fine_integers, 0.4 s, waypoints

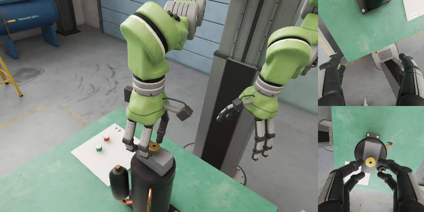R 579 40 285, 0 0 -100, 97 23 0, 33, tips 19 -25 147, 18 25 147, -18 23 146, -18 -24 146. L 342 180 237, 7 -8 -99, -41 -91 5, 126, tips 18 74 147, 18 -74 147, -18 -74 147, -18 74 147. Base. Camera 835 269 659, -62 -49 -61, -65 76 5
57916,3971,28521,-19432,-24676,-15,3325,1871,-2462,14701,1842,2463,14674,-1842,2348,14620,-1842,-2353,14635,34234,17971,23657,30032,-6367,1311,12610,1842,7401,14657,1842,-7408,14653,-1842,-7408,14653,-1842,7409,14653,0,0,0

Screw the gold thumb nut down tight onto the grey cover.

59059,5031,28547,-6091,-30847,22,3339,1872,-2470,14699,1842,2521,14667,-1842,2346,14607,-1842,-2325,14658,34223,17960,23659,30042,-6372,1309,12610,1842,7402,14656,1842,-7410,14652,-1842,-7410,14652,-1842,7410,14652,5,3,1
